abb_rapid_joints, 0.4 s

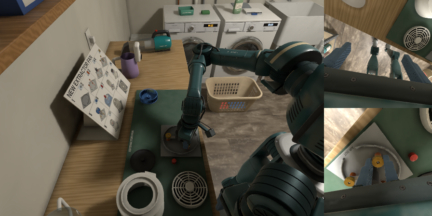R joints 76 52 -89 116 -102 84 -74, 398 -199 52, 1 1 -100, 66 75 1, 24. L joints 115 41 -99 100 -70 94 -122, 449 172 261, 0 0 -100, 0 -100 0, 110. Torso joints 465. Base. Camera 605 225 709, -17 -69 -70, -97 25 -2
T_ROB_R: MoveAbsJ [76.3,52.1,-89.1,116.0,-102.0,84.2,-74.1], vmax, fine, tool0;
T_ROB_R: g_MoveTo 23.8;
T_ROB_L: MoveAbsJ [115.2,40.7,-99.5,99.8,-70.1,93.8,-121.7], vmax, fine, tool0;
T_ROB_L: g_MoveTo 110.0;
Set_torso [464.7];
Set_base [0.0,0.0,0.0];

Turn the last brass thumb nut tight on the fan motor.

T_ROB_R: MoveAbsJ [74.2,52.0,-86.6,116.1,-103.0,85.6,-20.9], vmax, fine, tool0;
T_ROB_R: g_MoveTo 12.5;
Set_base [-0.1,0.0,0.0];
